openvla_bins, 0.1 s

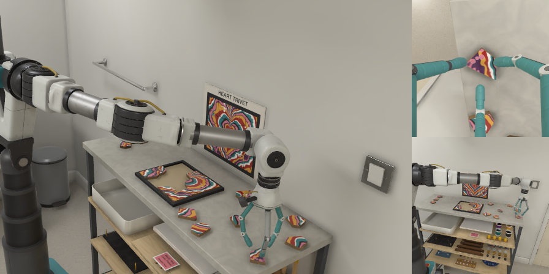R 154 311 1217, -5 92 38, -4 -38 92, 47, tips 0 -30 199, 26 15 199, -26 15 199. Base. Camera 792, 6 -92 -38

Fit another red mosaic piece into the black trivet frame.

127 130 130 128 128 128 69 128 128 128 128 128 128 128 128 128 128 128 128
